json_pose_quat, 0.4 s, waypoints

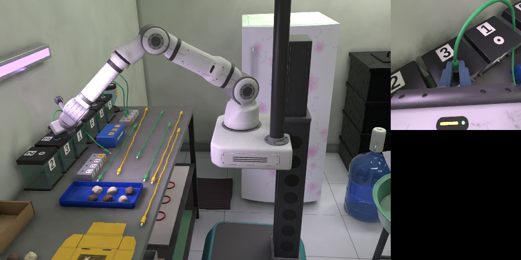R 785 190 950, 67 -38 -63, -47 -88 2, 11. Base. Camera 7 1367 1518, 17 -90 -41, -99 -16 -5
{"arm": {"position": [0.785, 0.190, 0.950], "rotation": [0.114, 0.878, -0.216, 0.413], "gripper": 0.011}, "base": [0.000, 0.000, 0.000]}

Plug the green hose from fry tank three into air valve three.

{"arm": {"position": [0.783, 0.190, 0.954], "rotation": [0.115, 0.876, -0.215, 0.415], "gripper": 0.021}}
